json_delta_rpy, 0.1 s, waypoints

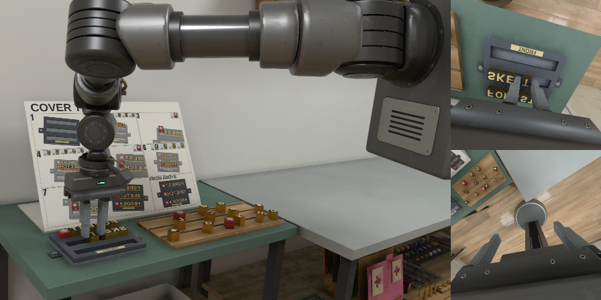R 317 8 451, 0 0 -100, 0 -100 0, 110. L 426 582 40, 0 0 -100, -31 95 0, 23. Camera -509 710 430, 90 -39 -21, -37 -92 10

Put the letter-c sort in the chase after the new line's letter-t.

{"right": {"position": {"x": 0.0, "y": -0.4, "z": 0.4}}, "left": {"position": {"x": 8.2, "y": -26.9, "z": 20.5}, "rotation": {"roll": 0.0, "pitch": 0.0, "yaw": -8.7}, "grip": 0.26}}
